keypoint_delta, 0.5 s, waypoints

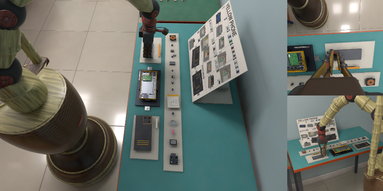R -6 798 731, -6 100 1, 8 0 100, 11. Base. Camera 835, -3 86 50, 100 3 0

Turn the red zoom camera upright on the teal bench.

R470469501554497500553497491
